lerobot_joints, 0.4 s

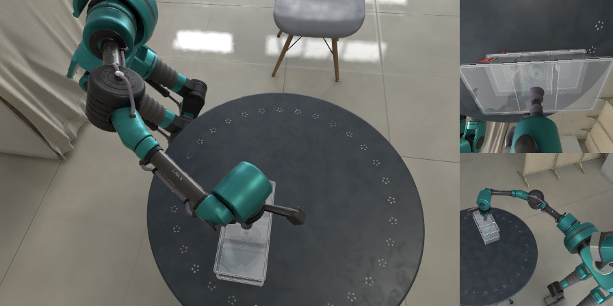R joints -29 112 35 42 -62 80 -44, 442 -591 853, 0 0 -100, 18 -98 0, 0. Torso joints 329. Camera 479 -781 1483, -14 49 -86, 98 17 -6
{"j1.pos": -29.5, "j2.pos": 111.6, "j3.pos": 35.2, "j4.pos": 42.3, "j5.pos": -62.4, "j6.pos": 79.9, "j7.pos": -44.3, "grip.pos": 0, "t1.pos": 329.5}

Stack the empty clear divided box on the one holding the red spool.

{"j1.pos": -32.3, "j2.pos": 111.5, "j3.pos": 35.0, "j4.pos": 42.5, "j5.pos": -60.8, "j6.pos": 77.3, "j7.pos": -44.5, "grip.pos": 0, "t1.pos": 329.5}
